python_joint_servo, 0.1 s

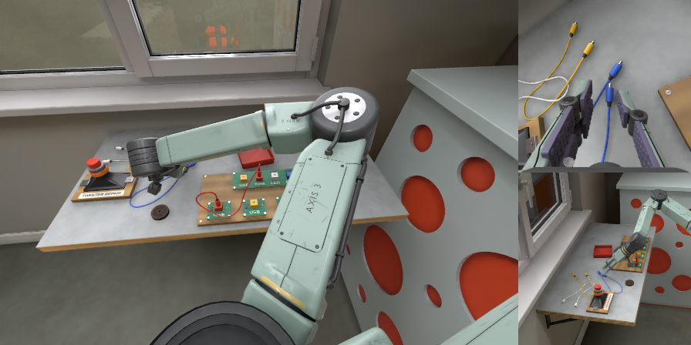R joints 56 109 -96 127 -122 72 -54, 772 8 59, 66 -15 -73, -57 -74 -36, 30. Torso joints 577. Camera 230 -31 528, 64 -27 -72, -39 -92 0
arm.servo_j([0.982, 1.907, -1.673, 2.209, -2.135, 1.255, -0.944])
arm.gripper.move(0.030)
torso.move(0.577)

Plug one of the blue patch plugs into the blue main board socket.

arm.servo_j([0.970, 1.891, -1.699, 2.200, -2.157, 1.252, -0.933])
